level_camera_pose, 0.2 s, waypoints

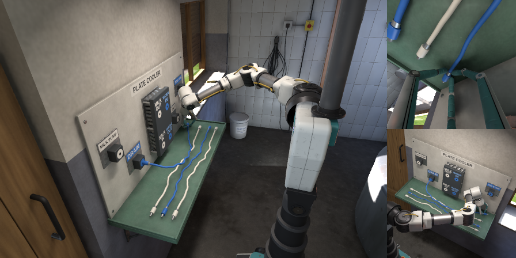R -76 768 1360, -5 92 39, -100 -5 0, 14, tips 0 -19 200, 5 4 199, -14 8 199. Base. Camera 782, -2 50 86, 100 4 0
R481692590495592539400495500014t500500500i500500500m500500500 B500500500

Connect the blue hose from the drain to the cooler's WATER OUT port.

R481692590495592539400495500010t500510499i501500500
